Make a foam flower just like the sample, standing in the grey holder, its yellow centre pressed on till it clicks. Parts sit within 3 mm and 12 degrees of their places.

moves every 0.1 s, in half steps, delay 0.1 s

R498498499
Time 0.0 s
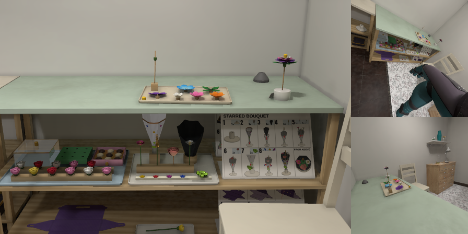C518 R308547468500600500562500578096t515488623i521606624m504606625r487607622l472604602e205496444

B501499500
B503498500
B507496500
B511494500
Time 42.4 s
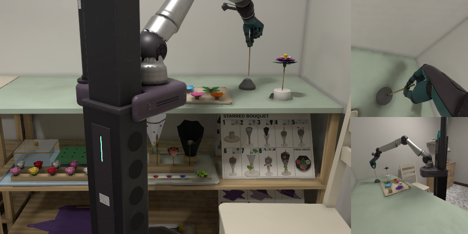C518 R587558714504600498561499579002t516535624i516559625m506545563r490543556l478542551e519485622

hold
hold
R497498497
hold
R499498497
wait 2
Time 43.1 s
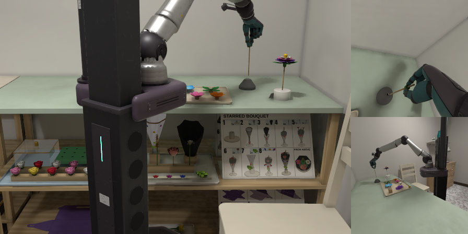C518 R587558714504600498561499579002t516535624i516559625m506545563r490543556l478542551e519485622

R499506496501500503500
R499512496503500503500
R500516494505500504500
R499516496
R501514496
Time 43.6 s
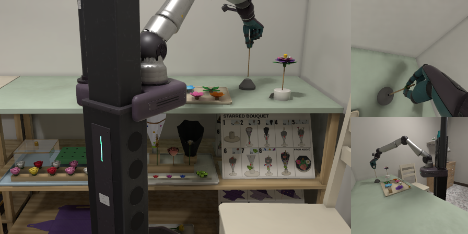C518 R587559714503600500561499579002t516535624i516559625m506545563r490543556l478542551e520485621

R501514496
R501512496
R499510497
hold
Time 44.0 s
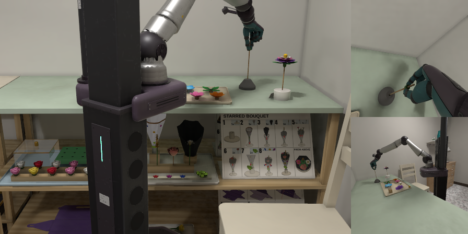C518 R587562714502600501561498579002t516535624i516559625m506545563r490543556l478542551e521485621

hold
hold
hold
R501508496
R501518496
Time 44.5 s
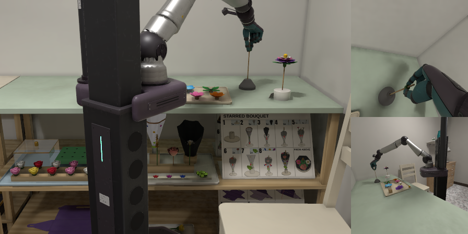C518 R587563714502600501561498579002t516535624i516559625m506545563r490543556l478542551e521485622

R501528496
R499532497
R499532497
R499530497
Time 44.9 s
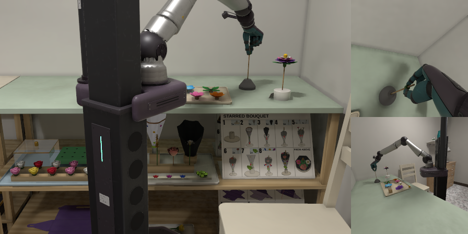C518 R587568714502600501562498579002t516535624i516559625m506545563r490543556l478542551e521486622

R501524498
R501516498t501515495
hold
hold
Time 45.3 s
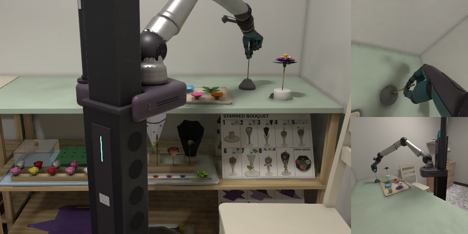C518 R587572714502600501561498579002t516535624i516559625m506545563r490543556l478542551e522488623

hold
Rt501511496i502489496
Rt500504499i500496499
Rt500499500i500501500
Rt500497500i499503500
Rt500495500i499505500
Rt500483499i499517499m500498503r500500503l501498503
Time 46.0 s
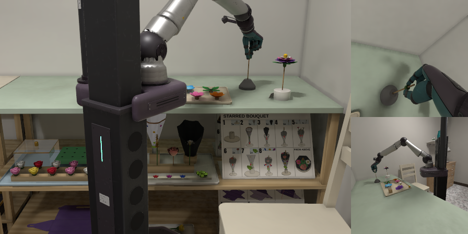C518 R587572714502600501561498579005t515533625i515560626m506545563r490543556l478542551e522488623

Rt500484500i500516500m500499503r500499504l500499503
Rm500499508r500498507l500499504
Rm500499507r500499504l500499502
Rt500499500m500500506r500501504l501498504
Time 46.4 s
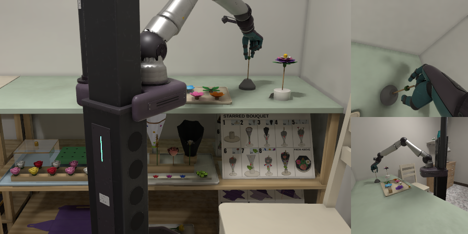C518 R587572714502600501561498579028t515517624i515576625m506544567r490541560l478541554e522488623

Rm500500504r500500502l501499504
Rr500500502
hold
Rr500499501l500500501
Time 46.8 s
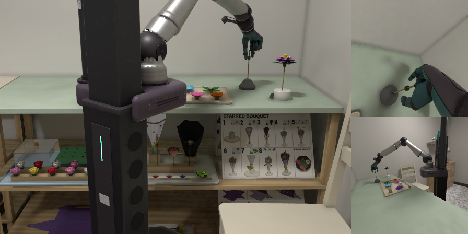C518 R587572714502600501561498579029t515516624i515577625m506543574r490541565l479539559e522488623

R499496497r500499501
R499494497
R499490497r500500501
R501480498
R501468498
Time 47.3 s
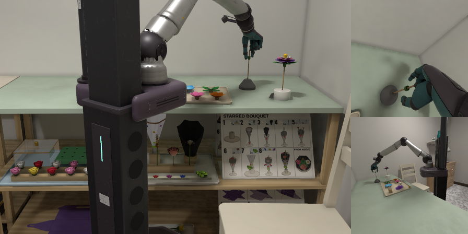C518 R587571714502600501562498579029t515516624i515577625m506543574r490540566l478539559e522488623

R501454498
R499446497
R494440494499498502500
R485442489
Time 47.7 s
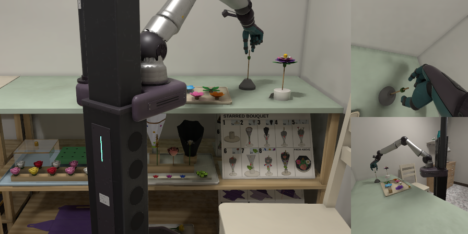C518 R587564714502600501561498579029t515516624i515577625m506543574r490540566l478539559e521486622

R456468473499492502500
R427502460500488500500
R405540448500482500500
R398562446500478500500
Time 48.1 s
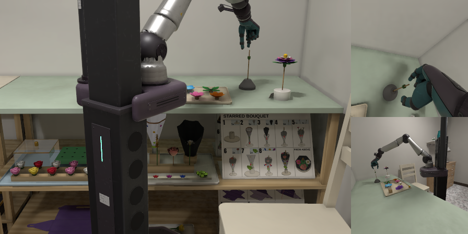C518 R580560709502600500558499582029t515516624i515577625m506543574r490540566l478539559e518480617

R398578444499474502500
R400584447499472502500
R403588448499474504500
R407588449499474502500
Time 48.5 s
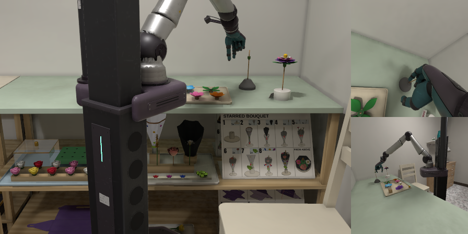C518 R565571702502600500547499588029t515516624i515577625m506543574r490540566l478539559e515474610

R411590450499476502500
R416588454499478502500
R426580461499484502500
R441568468499488502500
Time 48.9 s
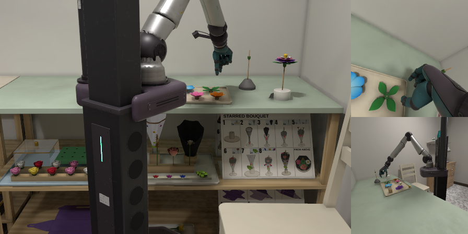C518 R548588693501600500533500594029t515516624i515577625m506543574r490540566l478539559e518474607

R459550478
R475536486
R488520492
hold
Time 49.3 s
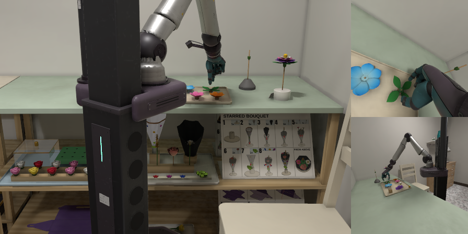C518 R542596690500600500529500596029t515516624i515577625m506543574r490540566l478539559e520476609

hold
hold
R499508496500490500500
R499518497500478500500
R501526496500468500500
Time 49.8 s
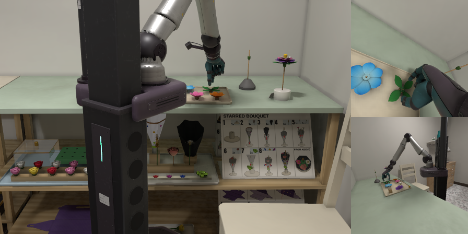C518 R541597690500600500528500596029t515516624i515577625m506543574r490540566l478539559e521477609

R501528498500464500500
R503528499502468501500
R501528498502476501500
R501524498
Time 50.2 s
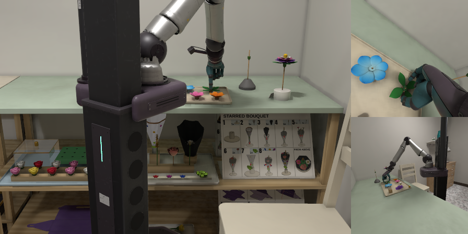C518 R541601690500600499512501599029t515516624i515577625m506543574r490540566l478539559e533484605

R499518497
hold
hold
R501500498
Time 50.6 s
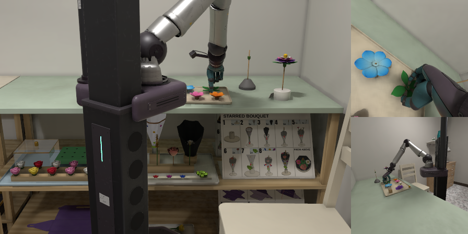C518 R541606690500600500504500600029t515516624i515577625m506543574r490540566l478539559e538488604

hold
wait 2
Rt500506500i500494500
Rt500502500i500498500
Rt500507499i500493499m500500499r500500499l501500499
